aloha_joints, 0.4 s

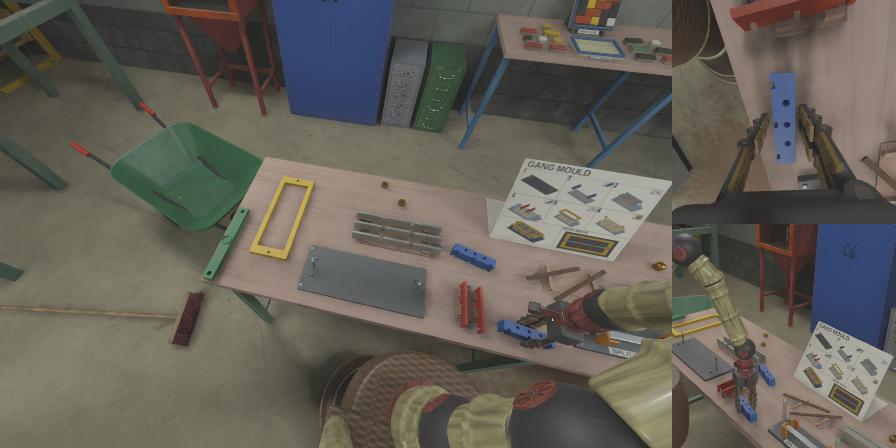R joints 43 10 36 111 0 24 51, 348 -294 31, 0 0 -100, 100 -8 0, 47. Torso joints 255. Base. Camera 42 208 873, 51 16 -85, 30 -95 0
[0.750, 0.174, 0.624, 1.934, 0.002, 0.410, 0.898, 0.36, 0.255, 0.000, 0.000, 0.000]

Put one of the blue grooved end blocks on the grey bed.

[0.750, 0.176, 0.624, 1.933, 0.002, 0.409, 0.898, 0.13, 0.255, 0.000, 0.000, 0.000]
